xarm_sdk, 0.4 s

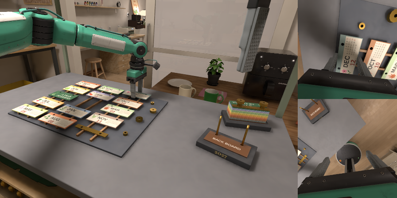R 498 -59 334, 0 0 -100, 0 -100 0, 110. L 643 577 36, 0 0 -100, -83 -55 1, 57. Base. Camera 269 -131 387, 48 76 -43, 86 -51 4
right.set_servo_cartesian([497.8, -59.0, 334.1, 179.9, 0.1, 0.0])
right.set_gripper_position(850)
left.set_servo_cartesian([642.7, 577.3, 35.6, 179.7, 0.0, -56.4])
left.set_gripper_position(440)
base.move(0.0, 0.0, 0.0)

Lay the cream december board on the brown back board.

right.set_servo_cartesian([497.5, -59.3, 334.2, 179.9, 0.1, 0.0])
left.set_servo_cartesian([650.8, 529.4, 92.3, 179.6, -0.1, -57.7])
left.set_gripper_position(355)
base.move(0.1, 0.0, 0.0)
